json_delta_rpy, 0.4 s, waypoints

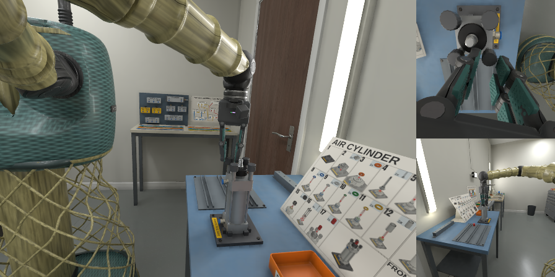R 620 -364 218, 0 0 -100, -95 30 0, 26. Base. Camera 471 -862 376, 16 96 -22, 99 -15 6

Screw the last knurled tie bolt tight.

{"arm": {"position": {"x": -14.8, "y": -1.3, "z": 0.0}, "rotation": {"roll": 0.0, "pitch": -0.1, "yaw": 48.2}}}
